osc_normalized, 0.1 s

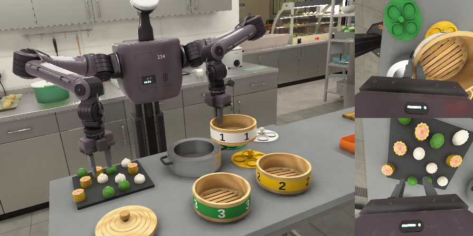R 417 -323 108, -1 0 -100, -34 94 0, 48. L 369 180 157, 0 1 -100, 97 22 0, 7. Base. Camera 1375 -390 584, -88 34 -33, 38 92 -8

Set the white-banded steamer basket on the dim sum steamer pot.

[0.000, 0.000, 0.000, 0.000, 0.000, 0.000, 0.12, -0.066, -0.124, 0.003, 0.005, 0.000, -0.107, 1.00, 0.000, 0.000, 0.000]
